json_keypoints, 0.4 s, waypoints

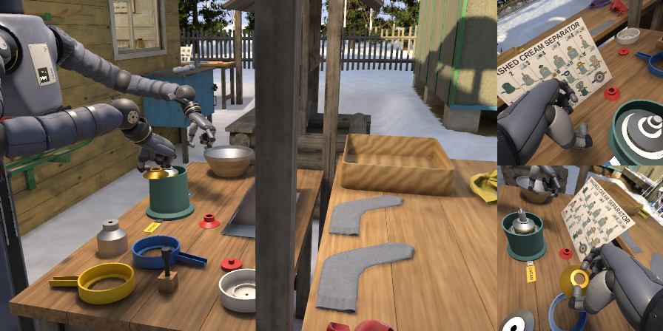R 449 -149 244, -18 25 -95, 82 57 0, 19, tips 17 23 107, 18 69 108, 7 45 63, -10 43 56, -22 42 51. L 541 201 210, -14 -28 -95, -84 54 -3, 27, tips 16 -18 107, 16 -76 108, 6 -44 74, -10 -40 66, -22 -39 60. Base. Camera 669 -1314 614, 3 96 -29, 100 -3 -1
{"right": {"points": [470.2, -178.9, 358.7, 433.0, -160.0, 244.5, 464.9, -137.8, 244.4], "thumb": [17.1, 23.2, 107.0], "index": [17.8, 68.7, 108.1], "middle": [6.6, 45.3, 62.6], "ring": [-10.4, 43.3, 55.6], "little": [-22.0, 41.9, 51.0]}, "left": {"points": [557.8, 233.9, 323.6, 521.0, 213.4, 208.8, 560.1, 188.1, 210.3], "thumb": [16.4, -18.3, 106.7], "index": [16.1, -75.7, 107.7], "middle": [6.3, -44.1, 74.2], "ring": [-10.2, -39.9, 65.9], "little": [-21.6, -39.2, 59.9]}, "base": [0.0, 0.0, 0.000]}

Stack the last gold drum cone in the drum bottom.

{"right": {"points": [466.3, -31.1, 371.5, 433.4, -10.9, 257.3, 451.1, 4.3, 257.2], "thumb": [17.5, 30.1, 104.4], "index": [19.1, 59.5, 104.5], "middle": [6.7, 44.5, 63.2], "ring": [-10.2, 42.8, 55.7], "little": [-21.4, 41.5, 51.5]}, "left": {"points": [557.7, 234.0, 323.7, 520.9, 213.6, 208.9, 560.2, 188.2, 210.4], "thumb": [15.9, -18.7, 106.7], "index": [16.1, -76.1, 108.1], "middle": [6.3, -44.0, 74.6], "ring": [-10.3, -39.8, 65.7], "little": [-21.4, -38.6, 59.5]}}
